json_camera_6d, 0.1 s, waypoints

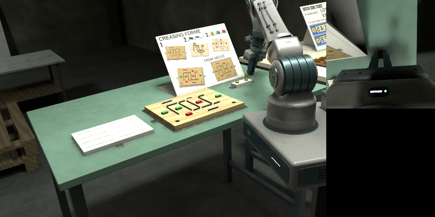R 460 -198 1660, -6 79 61, 89 -24 40, 13. Base. Camera 517, -10 -92 -38
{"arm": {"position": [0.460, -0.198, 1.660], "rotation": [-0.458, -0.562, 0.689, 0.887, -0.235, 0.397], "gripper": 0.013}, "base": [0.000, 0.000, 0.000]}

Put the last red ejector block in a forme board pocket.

{"arm": {"position": [0.442, -0.223, 1.635], "rotation": [-0.380, -0.580, 0.721, 0.924, -0.209, 0.320], "gripper": 0.009}, "base": [0.000, 0.000, 0.001]}
